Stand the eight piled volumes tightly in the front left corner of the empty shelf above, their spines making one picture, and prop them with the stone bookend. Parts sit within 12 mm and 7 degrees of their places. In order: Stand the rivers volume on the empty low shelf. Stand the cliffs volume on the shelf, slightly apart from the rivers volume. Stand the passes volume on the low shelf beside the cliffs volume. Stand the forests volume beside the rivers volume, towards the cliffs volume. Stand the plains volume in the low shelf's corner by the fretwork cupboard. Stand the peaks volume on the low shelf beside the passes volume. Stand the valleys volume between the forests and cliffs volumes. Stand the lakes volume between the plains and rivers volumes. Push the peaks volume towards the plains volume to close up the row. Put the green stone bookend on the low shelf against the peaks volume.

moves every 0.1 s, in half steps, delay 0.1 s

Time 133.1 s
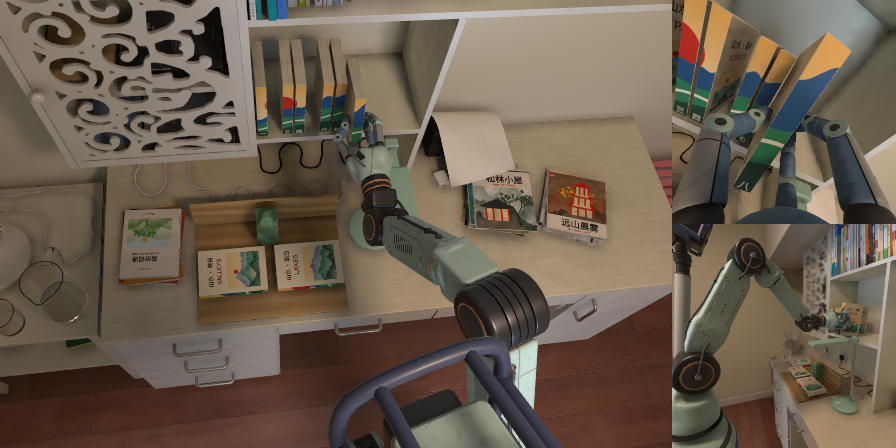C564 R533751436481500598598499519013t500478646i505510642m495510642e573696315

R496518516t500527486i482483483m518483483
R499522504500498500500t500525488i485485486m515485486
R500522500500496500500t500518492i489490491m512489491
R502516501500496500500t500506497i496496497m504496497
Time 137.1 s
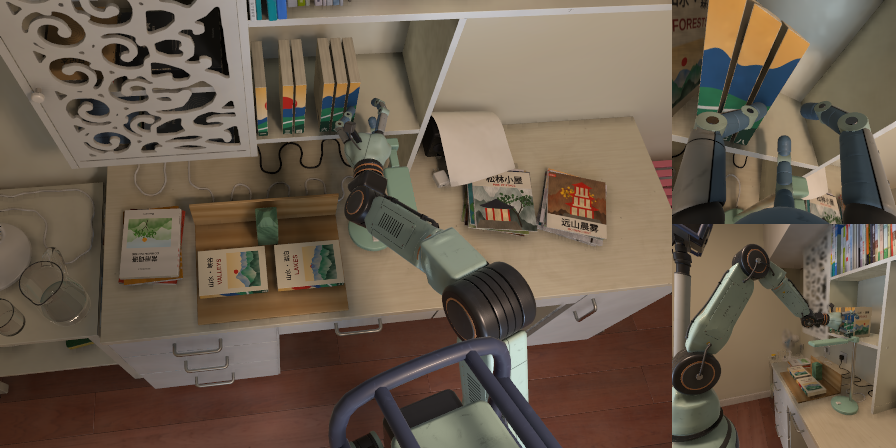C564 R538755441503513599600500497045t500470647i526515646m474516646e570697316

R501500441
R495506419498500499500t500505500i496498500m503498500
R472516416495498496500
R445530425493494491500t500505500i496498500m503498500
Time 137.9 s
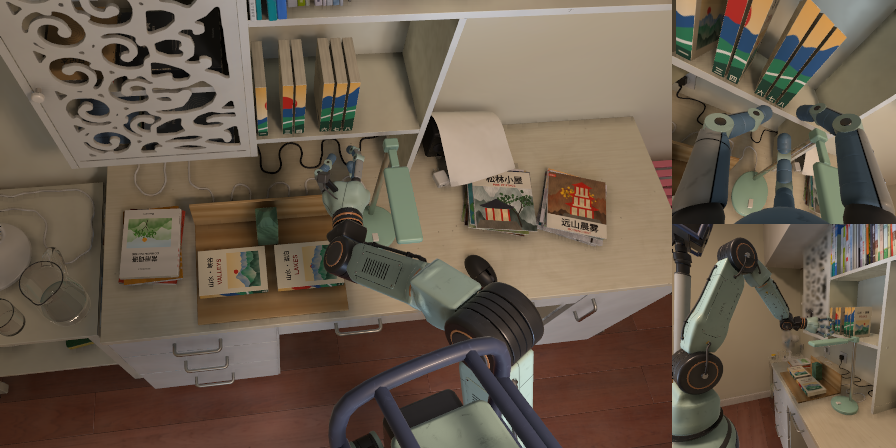C564 R522765413499520598600491503032t500477647i520512646m478513646e566694306

R426554442492492488500t500501500i500499500m502499500
R427556444492492488500t500503499i496498499m503498499
R431558446492492488500t500505499i494496498m506497498
R433560445490492488500t500498501i501501501m500500501
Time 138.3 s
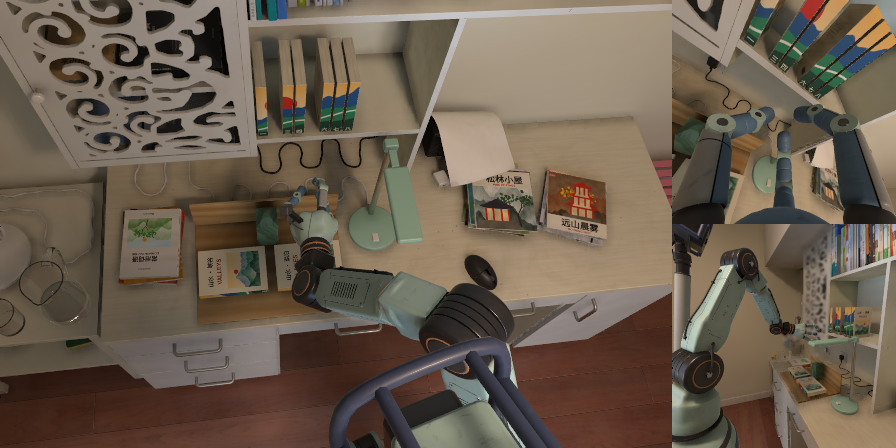C564 R507777401496526596598482509026t500479646i518510646m481511645e557698307

R435562447490492488500
R435566447492492488500m497502502
R438568449492492488500
R438568449492492488500
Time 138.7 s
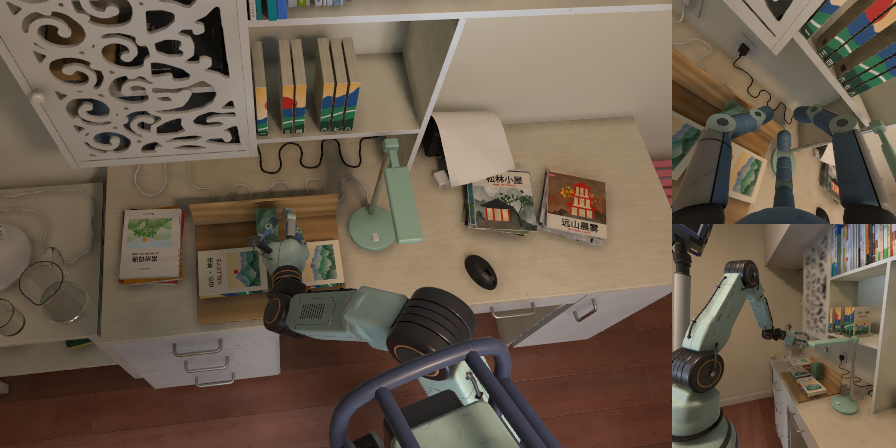C564 R494789391493532594596475515028t500478647i519511646m481511646e548703307

R438570449492494488500
R440570449490494488500
R444572451490492488500
R446576451492492488500
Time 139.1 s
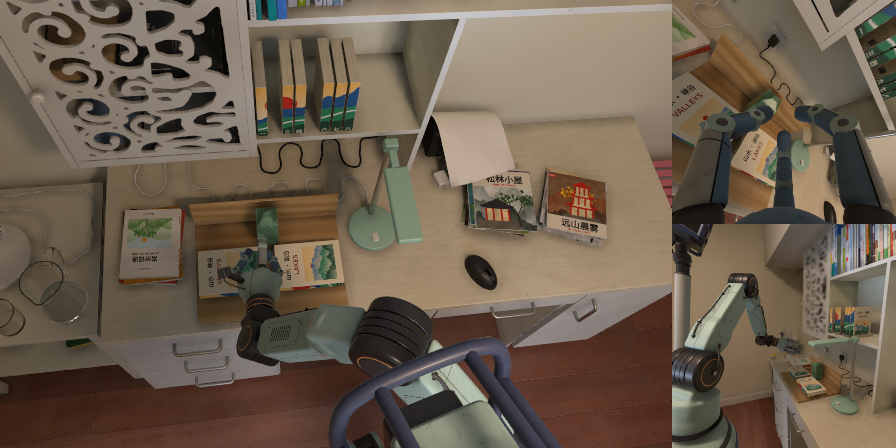C564 R479806378492540591592467522029t500477647i519511647m481511646e532713306

R447582458492492488500
R453588465490492488500
R463590473490492488500
R475582482493492491500
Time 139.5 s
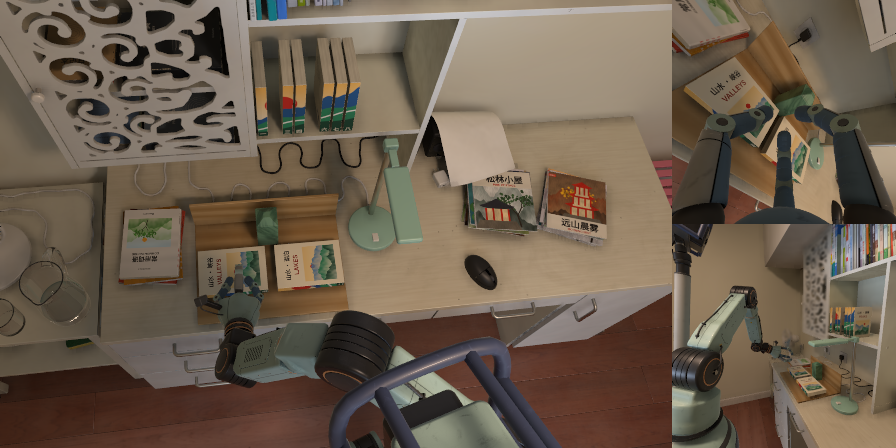C564 R468824370491547588587460530029t500477647i519511647m481511646e521726305

R483564489494494493500
R491542495495496496500
R497520497
hold
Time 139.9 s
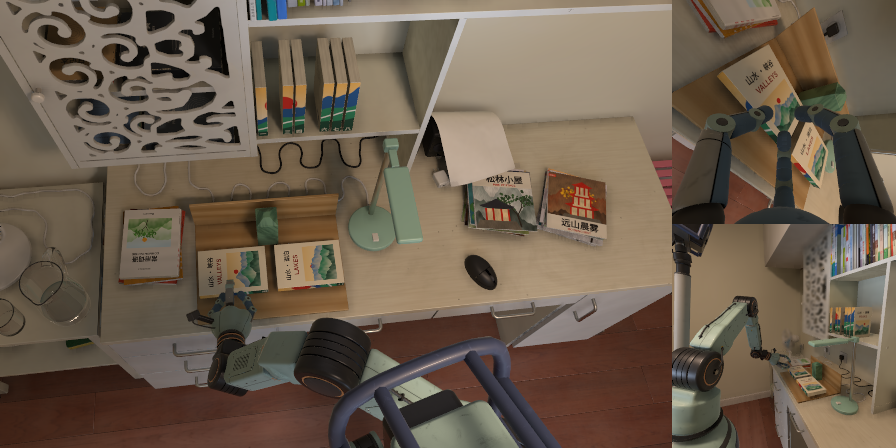C564 R465837368491550586584457534029t500477647i519511647m481511646e517733305

R500500500
hold
hold
hold
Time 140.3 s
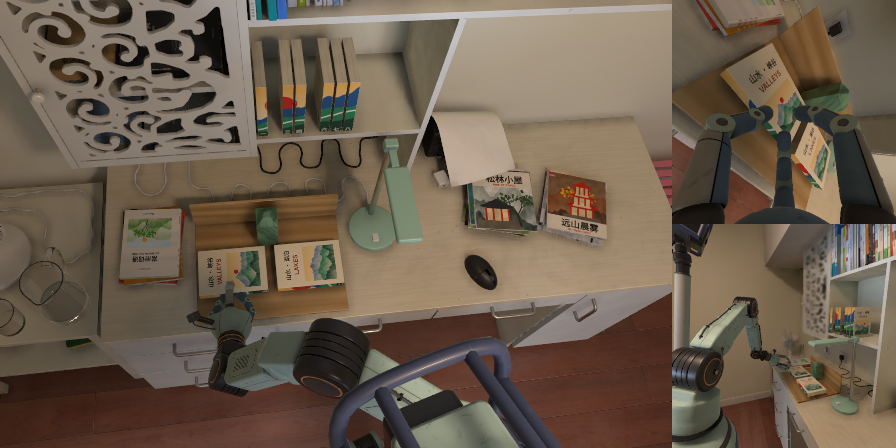C564 R465837368490550586584457534029t500477647i519511647m481511646e517733305

hold
hold
hold
hold
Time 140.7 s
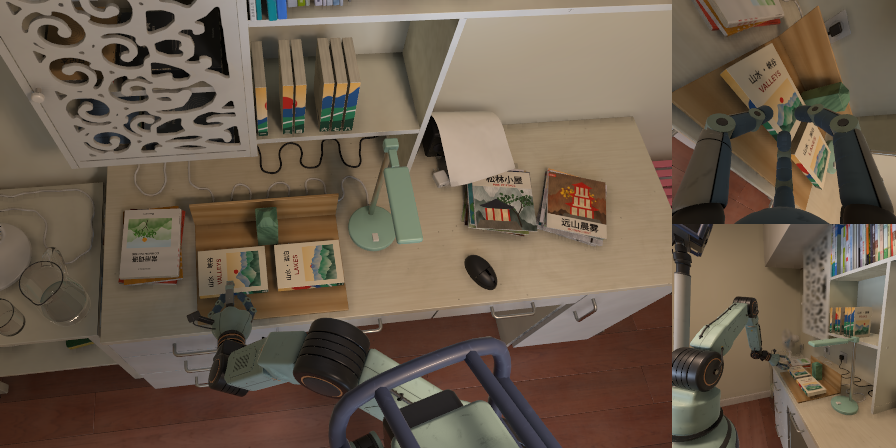C564 R465837368490550586584457534029t500477647i519511647m481511646e517733305

hold
R499502515496500499500
R496504533493498497500
R493508557484496498500
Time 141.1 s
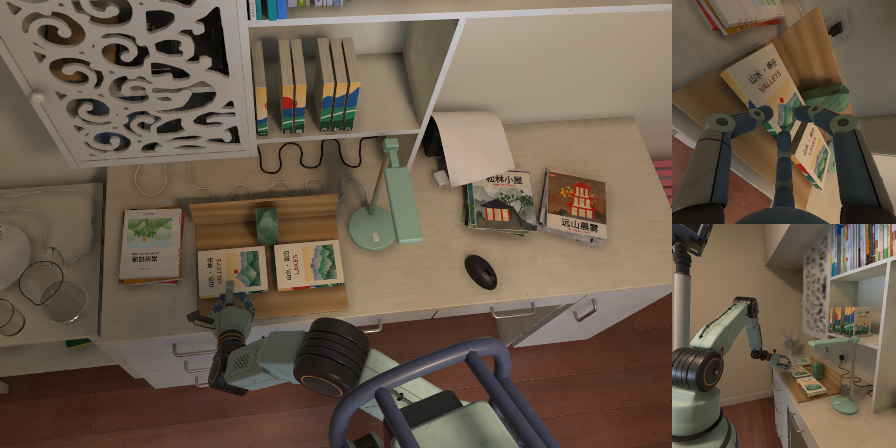C564 R465837370491552585583457535029t500477647i519511647m481511646e517733307

R492512578477496498500
R491514595475494497500
R491514602474492496500
R489514601472494496500
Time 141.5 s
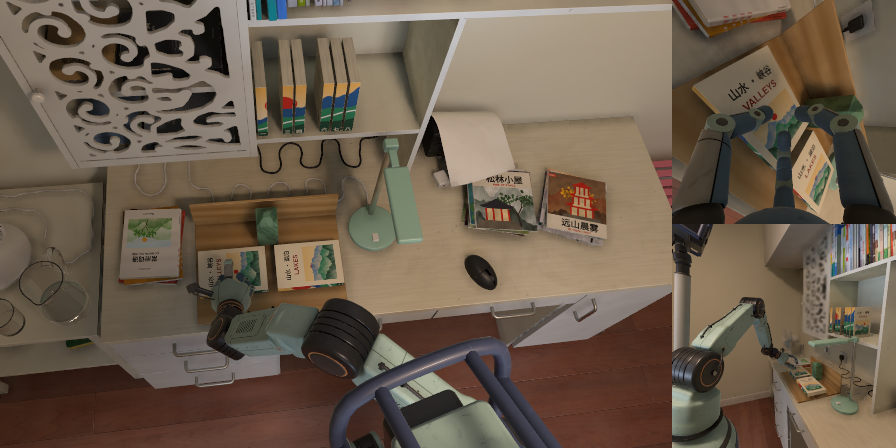C564 R463840384490563577581461543029t500477647i519511647m481511646e521734315

R490516593475494497500
R492520572484494498500
R495522552490496498500
R495526536
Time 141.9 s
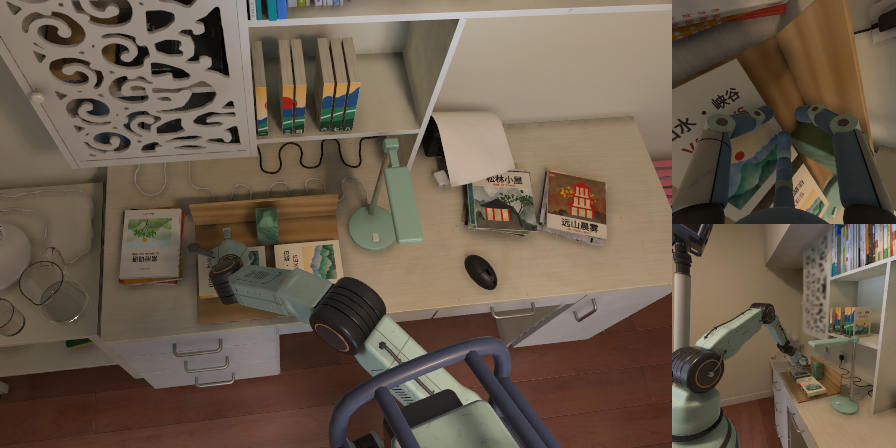C564 R461844403489575565578467552029t500477647i519511647m481511646e524742326

R497530529
R499528515
R501520498
R504516472m498499500
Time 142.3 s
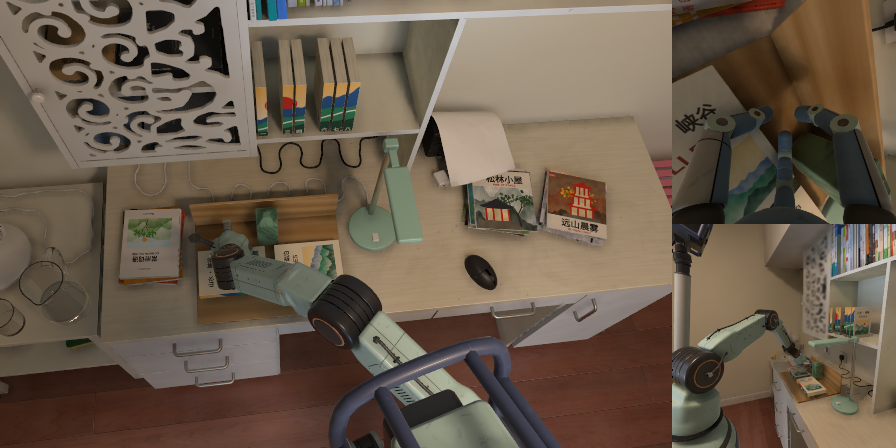C564 R460849410489577563578468554028t500478646i519511647m482513646e524749330

R507514449m497498500
R506512438t500497501m496497501
R507512436t500495501
R507510436m495496501
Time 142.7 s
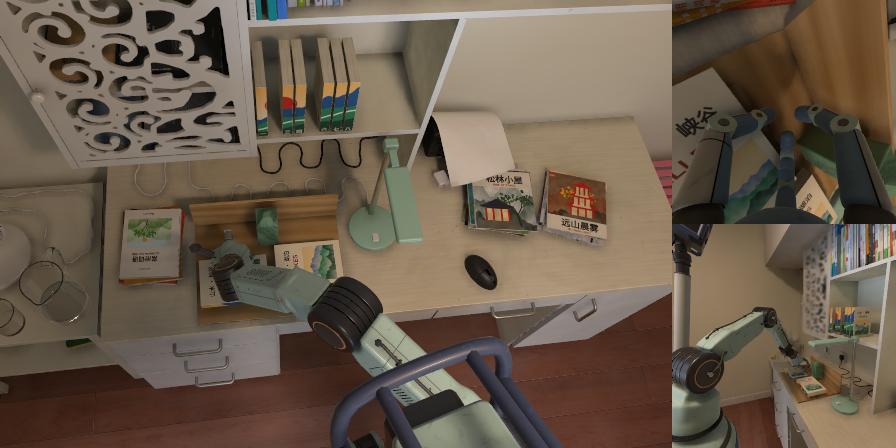C564 R462849400488577563578468554027t500480646i519511647m483515646e523743326

R507510436t500494502m495495501
R508510439m494495501
R508510441t500494502m493494501
R506514451t500494502m493494501
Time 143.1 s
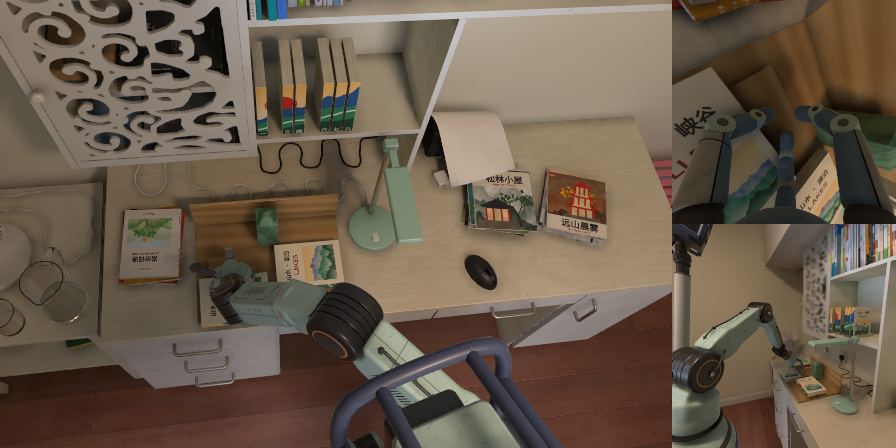C564 R463849388488577563578468554028t500479646i519511647m483514646e522738321

R503518465m492494501
R503514475t500498500m496498500
R503504475t500501500m499500500
R503492482m500501500
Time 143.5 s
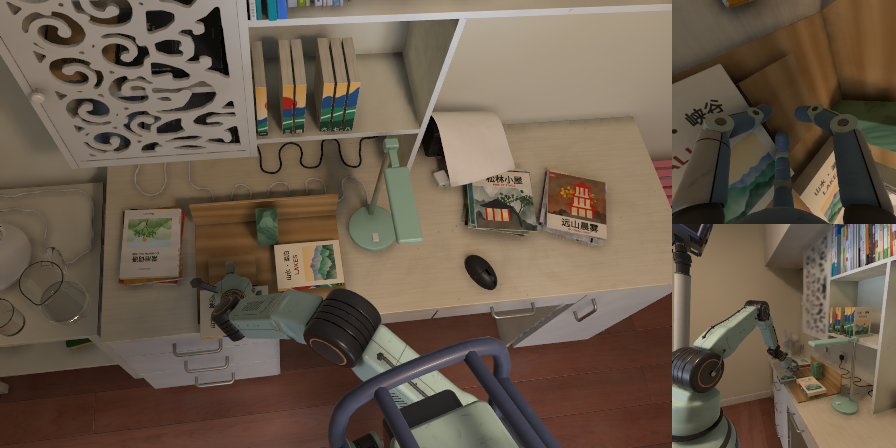C564 R464851382488577563578468554031t500475647i520511647m479510647e522737319

R501476492503500499500t500494500i506503500m494504500
R501464485510500497500t500492500i507504500m493505500
R503464469517498496500t500494500m495505500
R507478449524496492500
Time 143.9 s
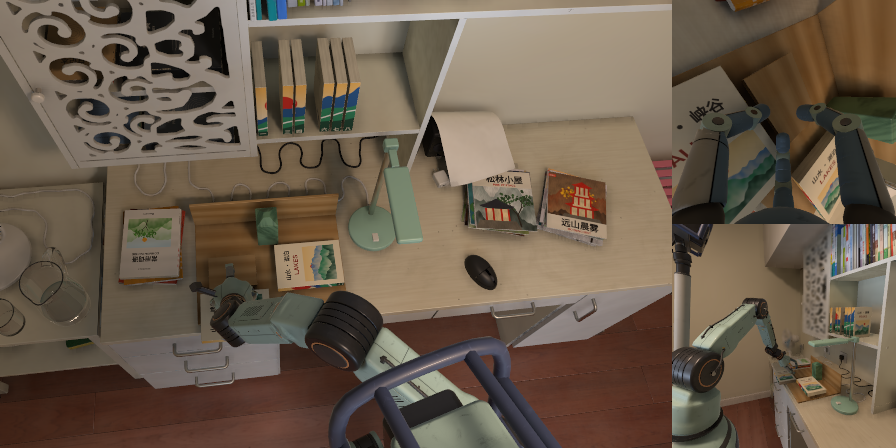C564 R464847379489575565578465553039t500471647i523513647m475513647e522734316

R508488435532496489500
R506494427537496488500
R508496424538494489500
R509498426537494488500
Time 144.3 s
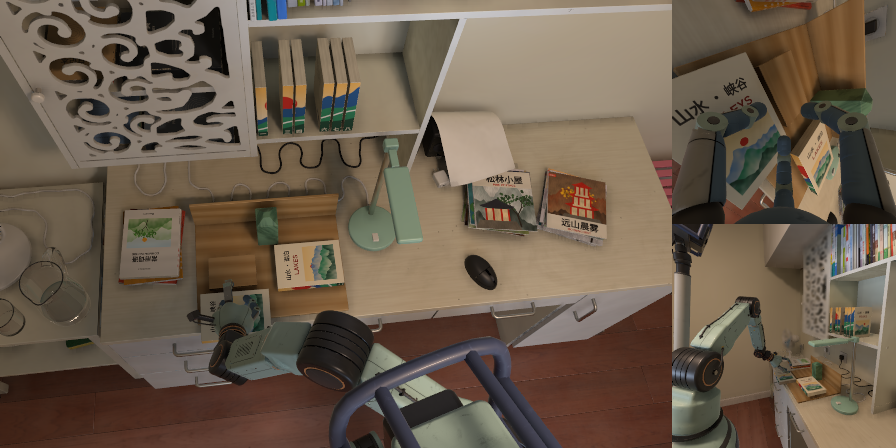C564 R466843364491557582572447545046t500469647i526515647m473516647e515734304

R508500428537496488500
R508506428537496488500
R508510428537494488500
R510514429537494488500
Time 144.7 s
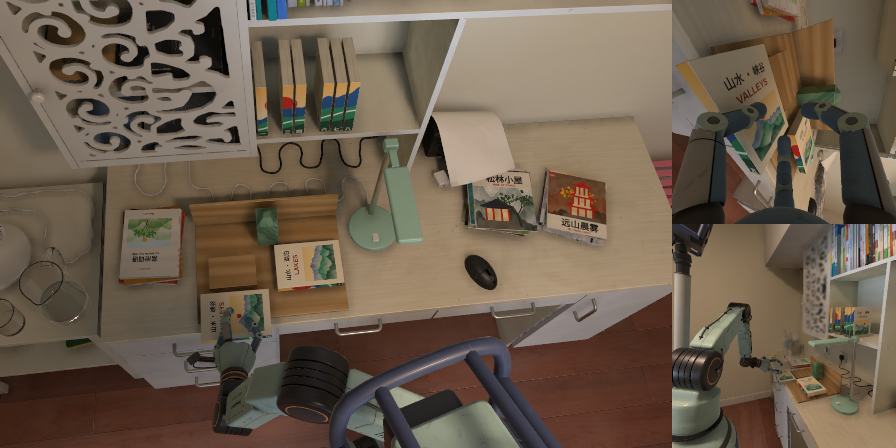C564 R468843349491534594566431531046t500469647i526515647m473516647e507744292

R509518433536496490500
R508524435536496490500
R507524443531496491500
R508518458524496494500
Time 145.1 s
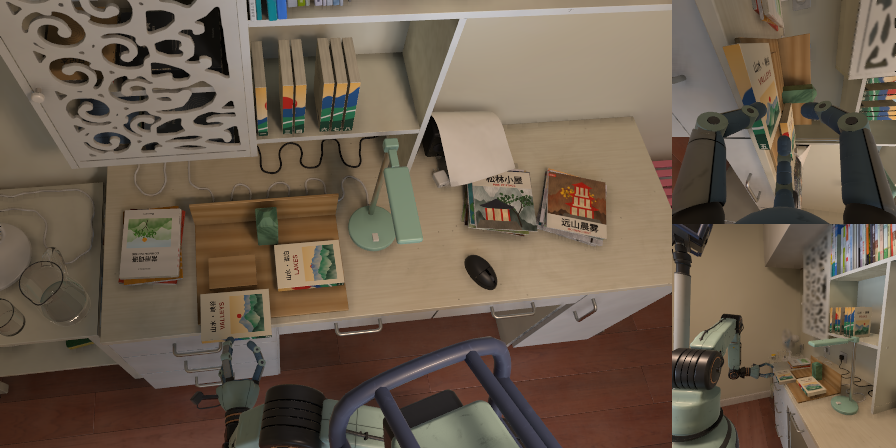C564 R469846334490509599559421514046t500469647i526515647m473516647e500760281

R504512472517498496500
R502508488
hold
R500500500
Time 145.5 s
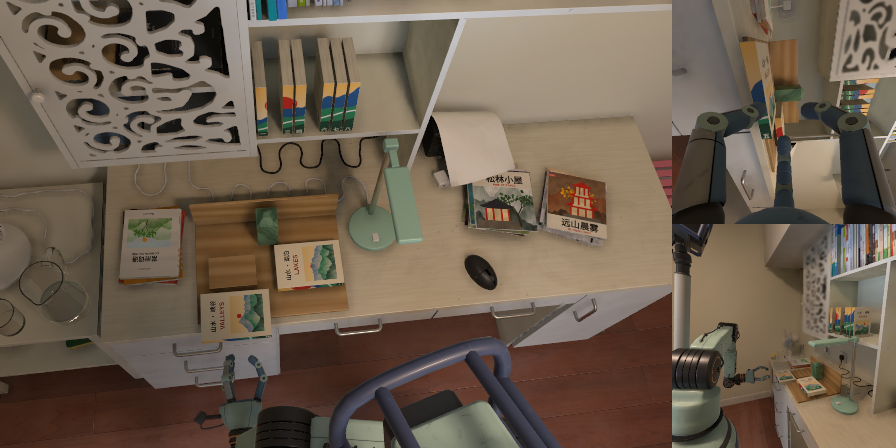C564 R470848329489500599557418506046t500469647i526515647m473516647e499766278

hold
hold
hold
hold
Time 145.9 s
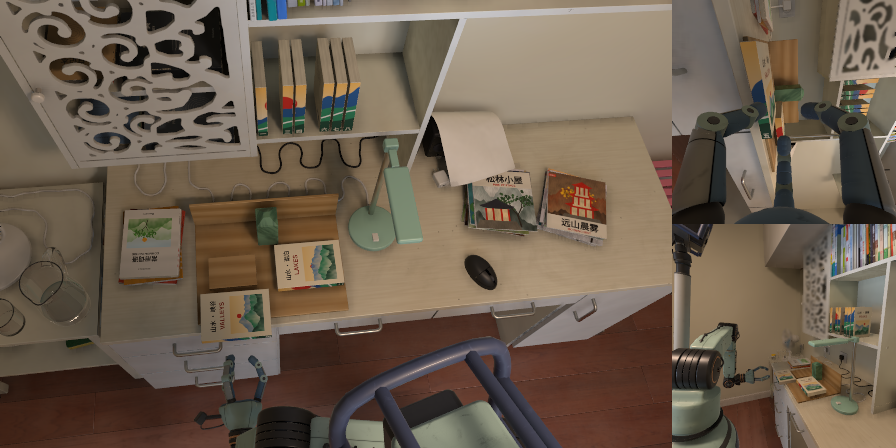C564 R470848329489500599557418507046t500469647i526515647m473516647e499765277

hold
R499502502500500494500
R500506506502500488500
R498510512503500482500
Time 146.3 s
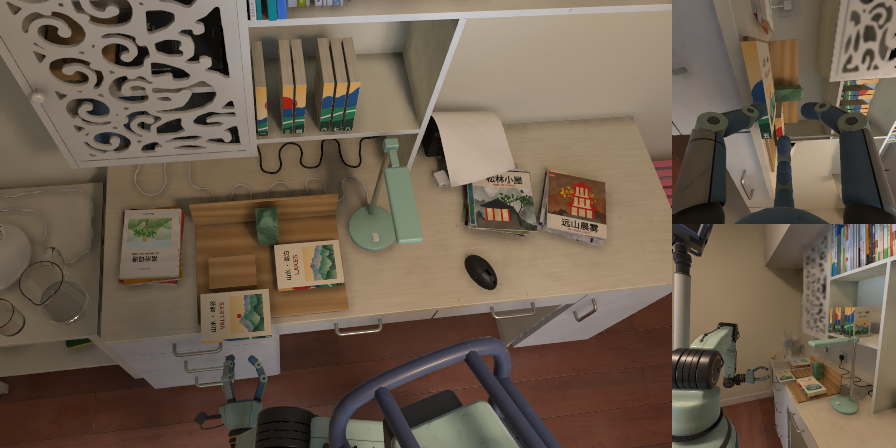C564 R470848329489500599554416506046t500469647i526515647m473516647e499766278

R498512516501500475500
R497514518503500471500
R497516518504500467500
R497518518504500467500
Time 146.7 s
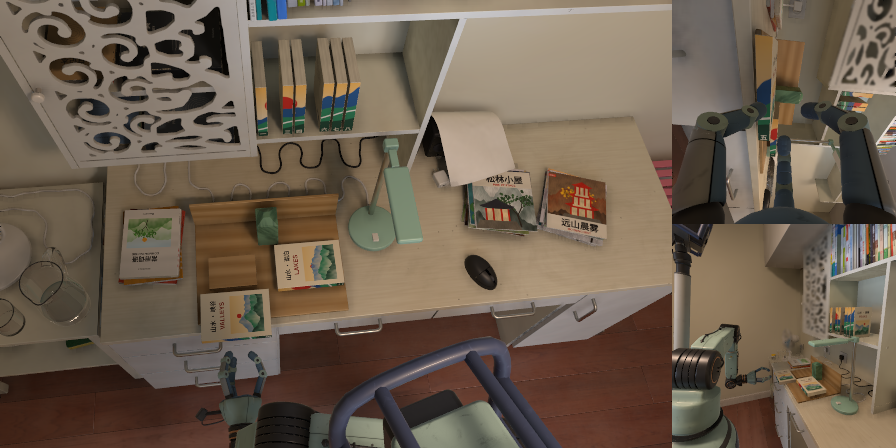C564 R469851333489500599537407504046t500469647i526515647m473516647e499769281

R497516518504502467500
R497516520502502467500
R497514518501500468500
R497512520502500473500
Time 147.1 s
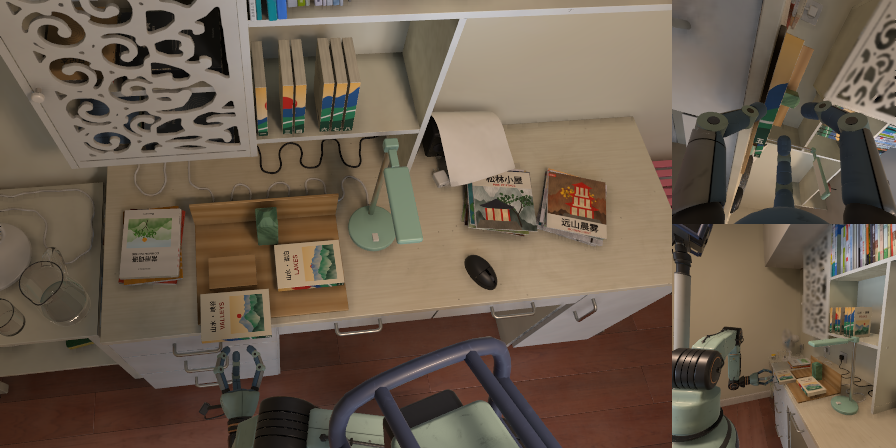C564 R469855337490500599513401502046t500469647i526515647m473516647e499772284

R497510525502500479500
R497508535502500488500
R494504543
R494502543
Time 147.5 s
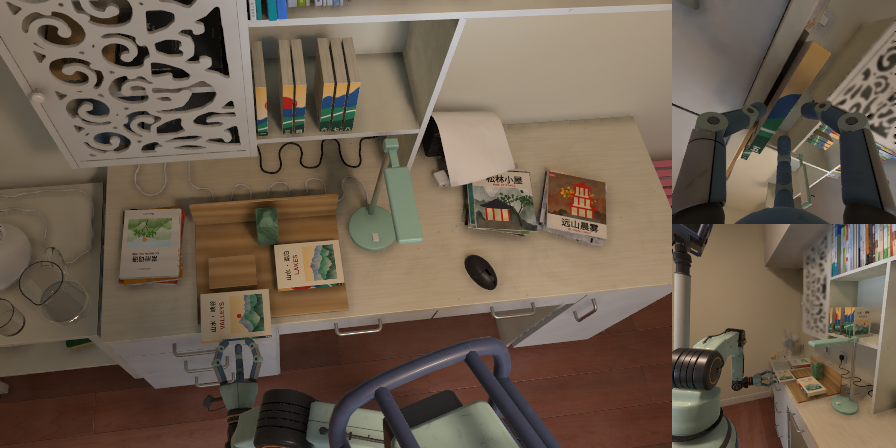C564 R468857344490500600500400500046t500469647i526515647m473516647e500775289

R495500535
R499500519
hold
R500500500
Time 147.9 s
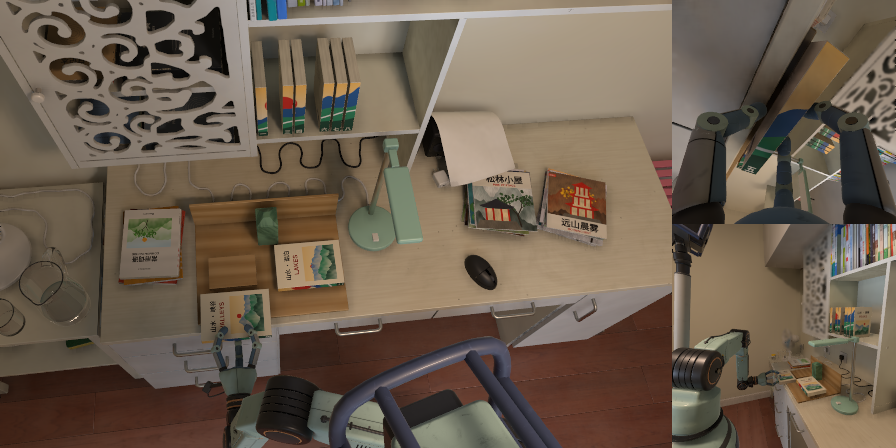C564 R467857350490500599500400500046t500469647i526515647m473516647e500775292

Rt500508500i495497500m506497500
Rt500514500i489494500m511494500
Rt500514500i489494500m511493500
Rt500507499i489494499m511493499
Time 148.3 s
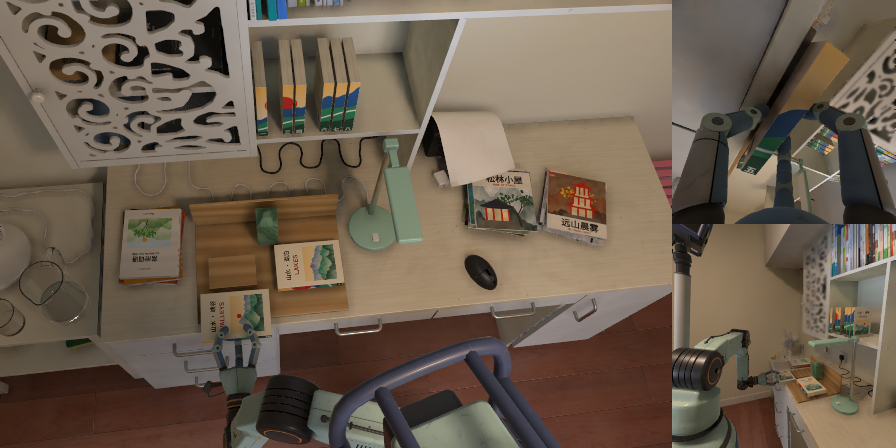C564 R467857350490500599500400500032t500477648i521513647m479513647e500775292

Rt500512494i489492494m511493494
Rt500522487i479485484m522486484
Rt500529483i475482479m526482479
Rt500529483i478481482m521482482
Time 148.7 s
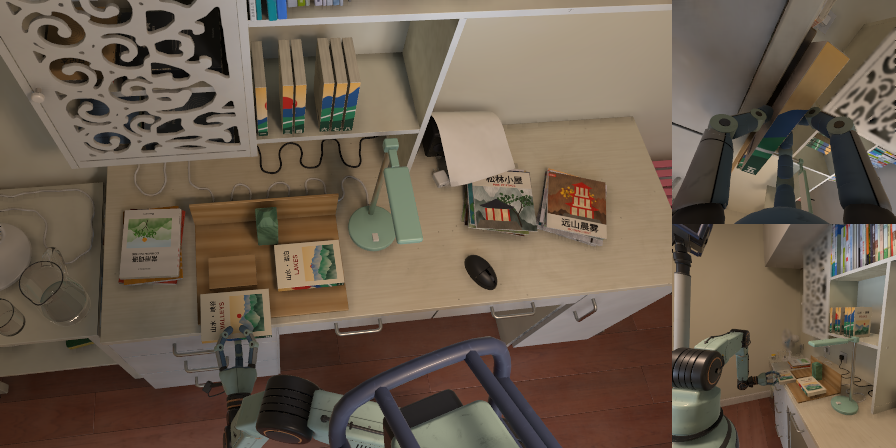C564 R467857350490500599500400500018t500479647i510511643m490511643e500775292

Rt500530482i486481487m513482487
Rt500529483i488480488m512481488
Rm512480488
hold
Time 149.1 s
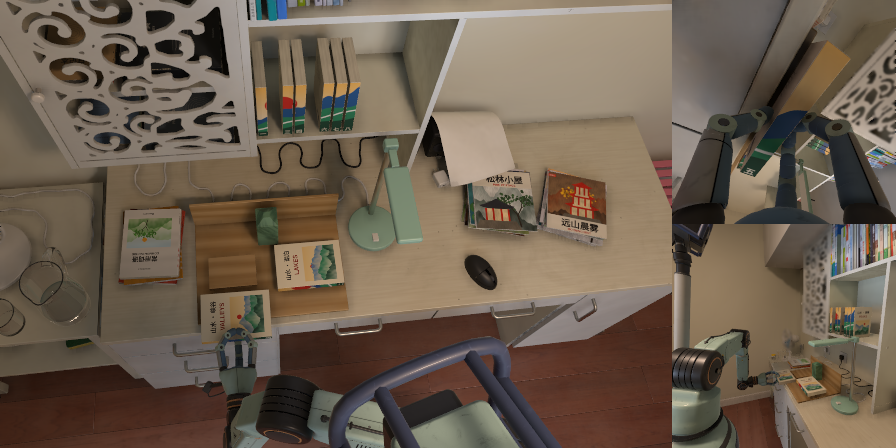C564 R467857350490500599500400500014t500479647i506510642m494510642e500775292

Rt500529482i490479487m510479487
hold
Rt500530482i491479488m509479488
R500496500
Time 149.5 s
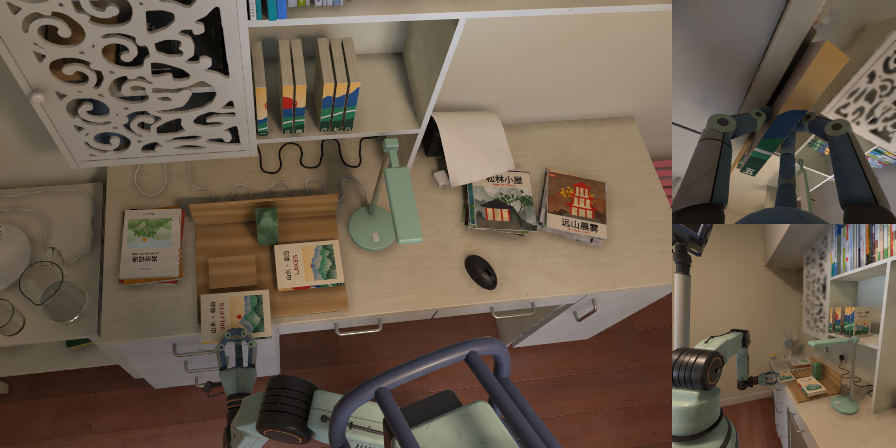C564 R467857350490500599500400500014t500478646i507510641m494510642e500775292

R501482498i492479489m508479489
R501462496t500531481i493478489m507479489
R503438499500500500500i494478490m506479490
R505424504500500504500
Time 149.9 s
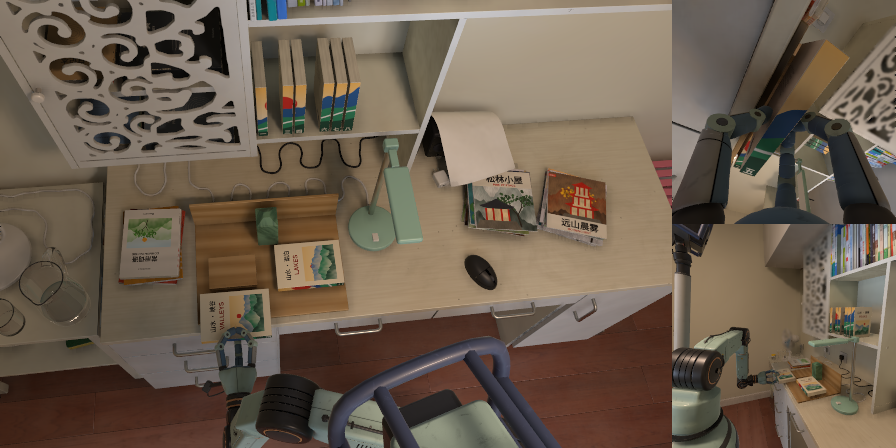C564 R468851349490500599500400500014t500477647i507509641m494509642e501767292

R511416515499500515500i495478491m505479491
R519414529499500525500
R526414544498500533500i496478491m504478491
R529416552497500537500
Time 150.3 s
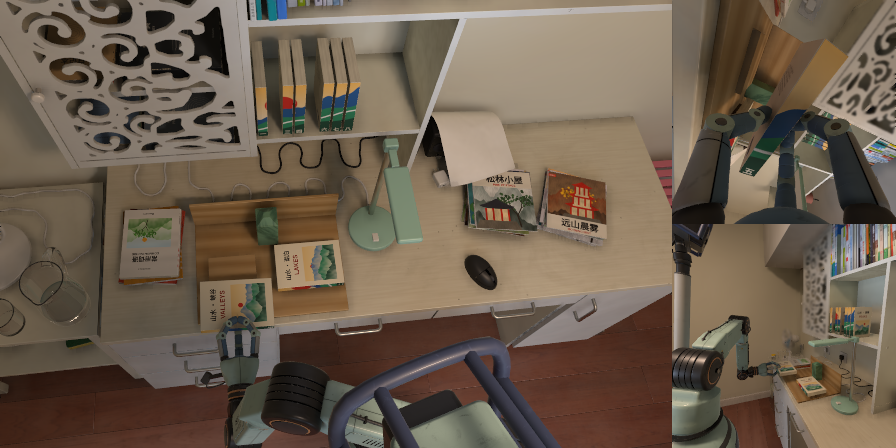C564 R471833354489501599513401502014t500477646i507508642m493508642e506749296

R529416554497500537500t500533480i498478491m502478491
R531416553498502538500
R531414553498502538500
R531414554496500539500
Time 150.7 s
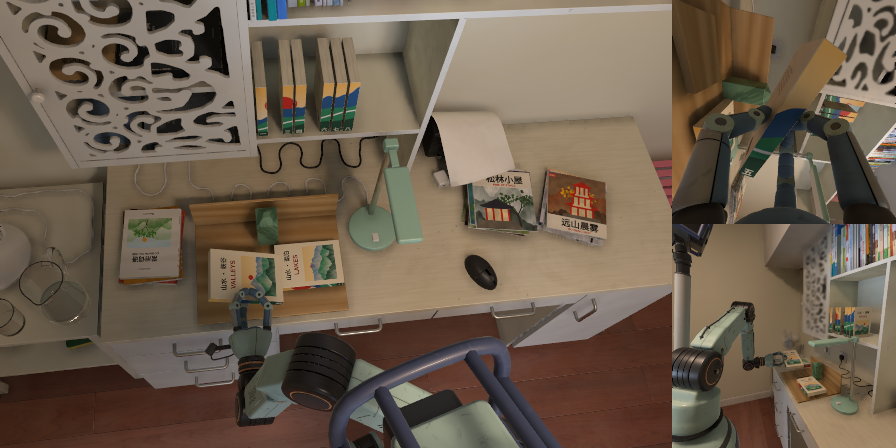C564 R477815365489501599540409505014t500476647i507508642m493508642e516732303

R531416554497500537500
R531416553497500537500
R531416553498500538500
R531416553498500538500
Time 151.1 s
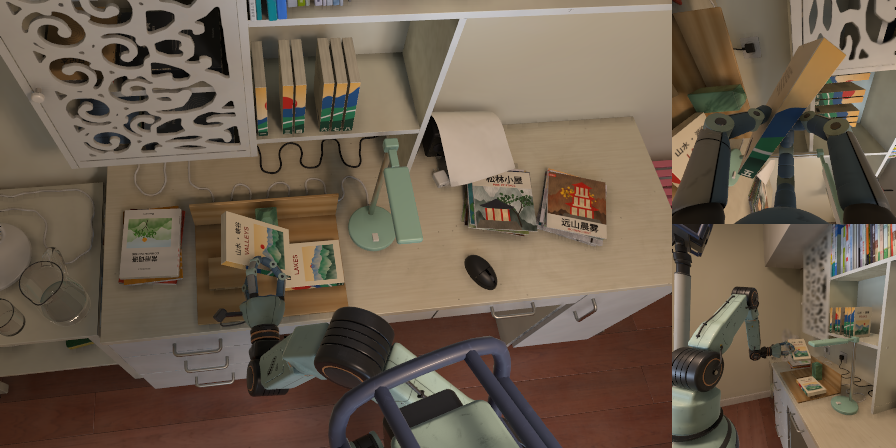C564 R484797377488502599564424509014t500476647i507508642m493508642e530717308

R532420551497500537500t500534479m502479492
R533422549497500537500
R534426545497500537500
R537428544497500537500
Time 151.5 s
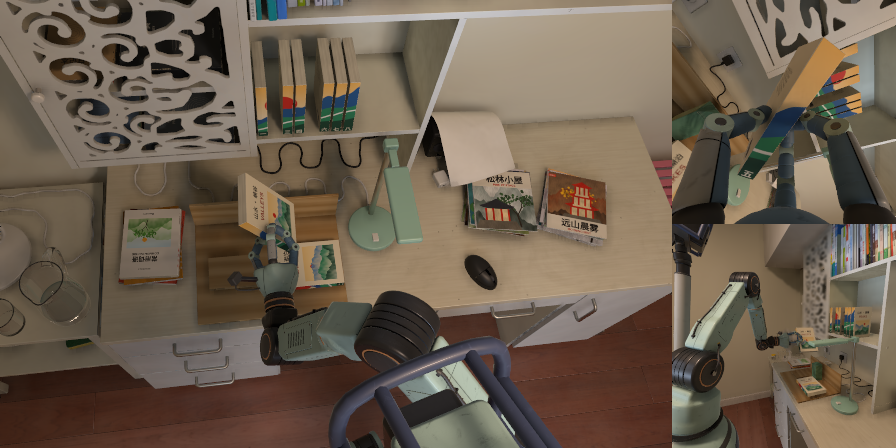C564 R490782387488501599581442511014t500476646i507508642m493508642e541708308

R539432543496500539500
R540436541498500538500
R550432543497500535500
R558428544498500533500
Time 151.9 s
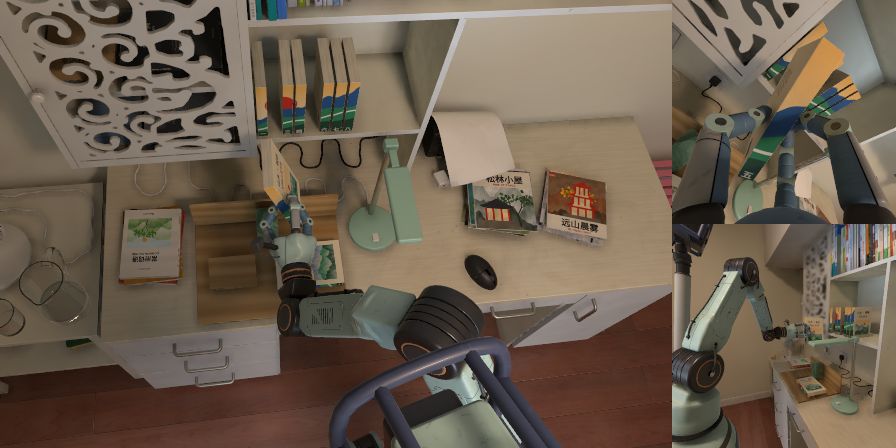C564 R500766397487501599595471513014t500476646i507508642m493508642e557697306

R564432539498500533500i498478492m501479493
R562444534497500531500
R548460525498500523500
R531476514499500515500
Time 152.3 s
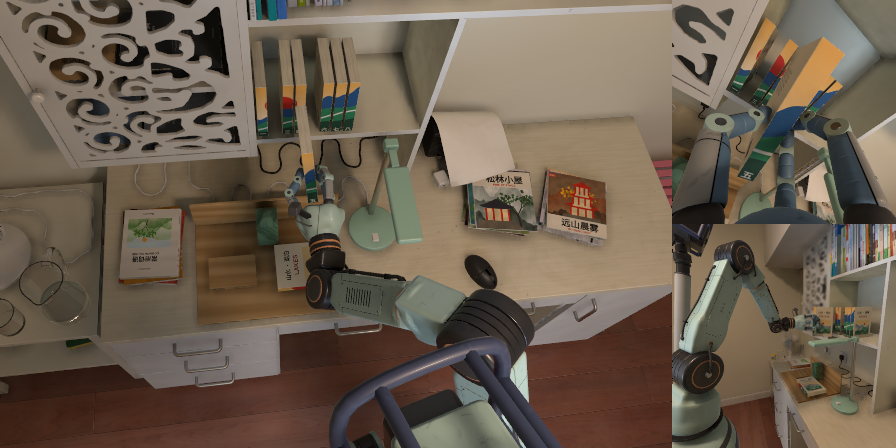C564 R513753405486501599599494514014t500477646i507508642m493508642e569692302

hold
R502498501
R500500500502502501500
R500498500
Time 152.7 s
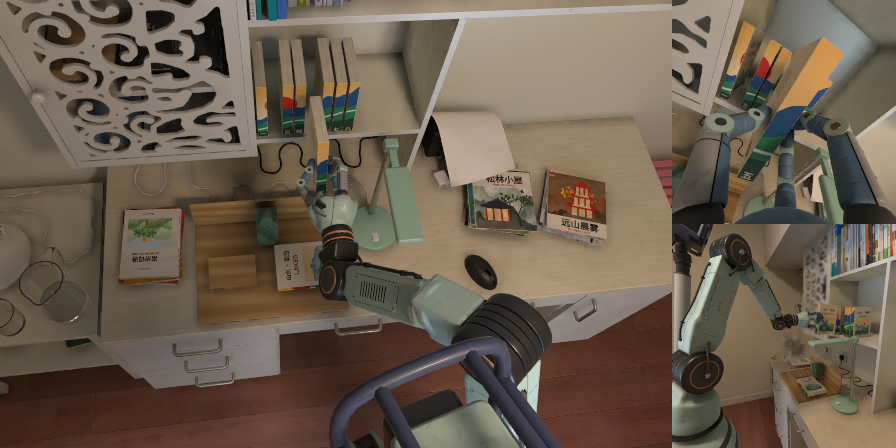C564 R516751407486501599599498514014t500477646i507508642m493508642e570691302

hold
hold
hold
R500500511
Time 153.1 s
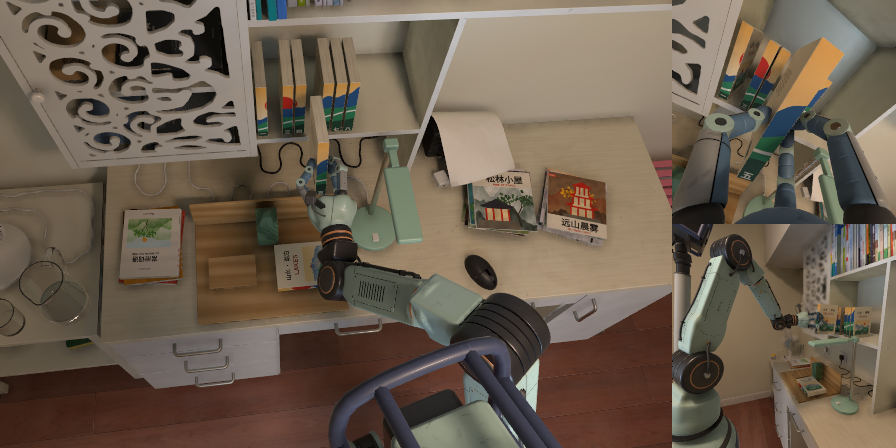C564 R516751407487501599599499513014t500477646i507508642m493508642e570691302

R502502522
R501502532
R498502540
R497500548
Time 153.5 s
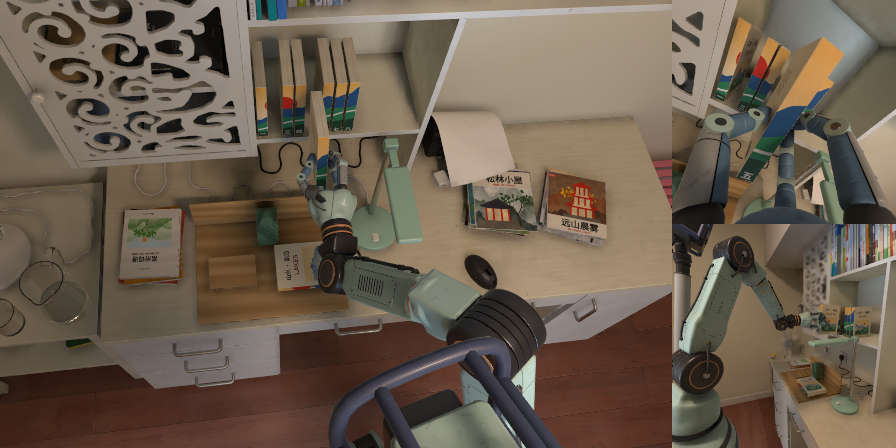C564 R516751412487501599599499513014t500477646i507508642m493508642e568693305

R496500556502500501500
R493498564
R492500572
R491498574
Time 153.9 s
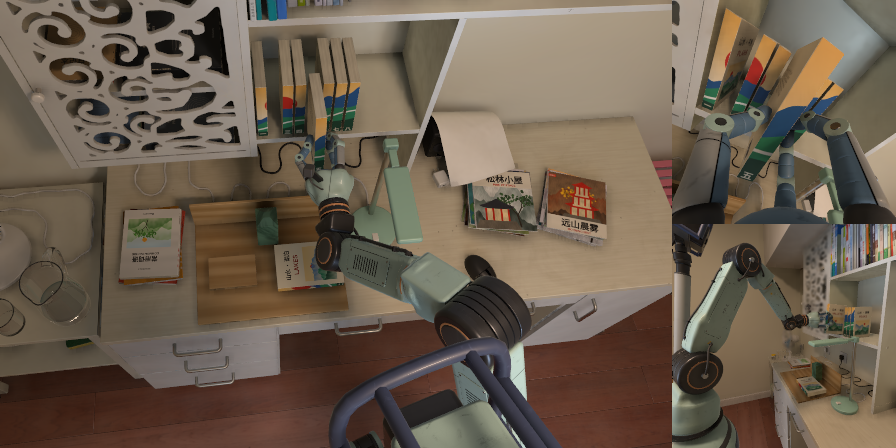C564 R514751425487500599599499513014t500477646i507508642m493508642e565697313

R493500570
R493508551
R496516528i499479492m500480494
R498518510502498501500t500531481i500480493m498481495
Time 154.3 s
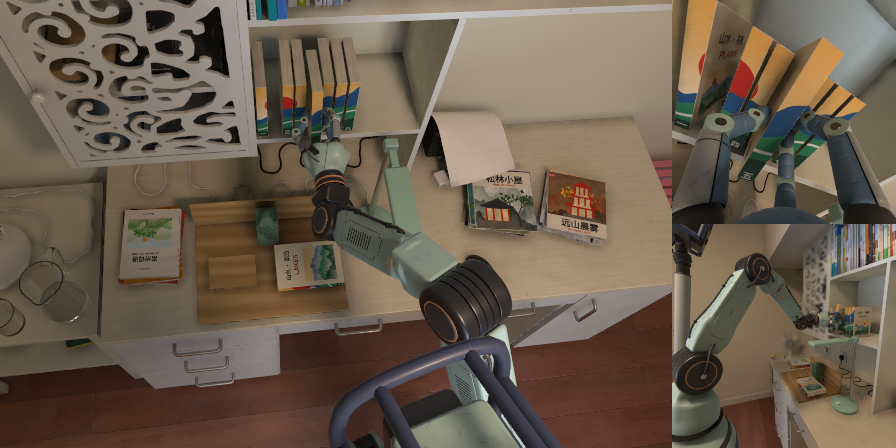C564 R513753438487500599599499513014t500477646i507508643m493508642e562703320

R502520501500496500500t500524488i498488496m500488497
R503514499t500508497i499496499m500496499
R499508502500498500500t500499500i501500500m499500500
Rt500496500i503501500m498501500
